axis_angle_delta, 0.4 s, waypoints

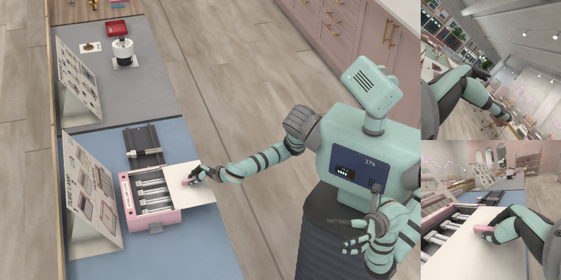R 178 -602 76, 62 -52 -59, -63 -78 3, 2, tips 13 30 104, 13 52 105, 6 38 53. L 525 111 566, 66 -74 12, -70 -67 -24, 81, tips 13 10 103, 18 -89 104, 3 -89 105. Base. Camera 1344 366 1514, -62 -46 -63, -58 81 -2

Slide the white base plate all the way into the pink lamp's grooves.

right position: 0.3 -0.3 0.0; rotation: 0.46 0.62 -0.64 0.4; gripper: 0.0; thumb: 0.1 0.9 -0.3; index: 0.1 -0.9 -0.3; middle: 0.0 0.0 0.0
left position: 0.0 0.0 0.0; rotation: -0.78 0.63 0.05 0.1
base: 0.0 0.0 0.0
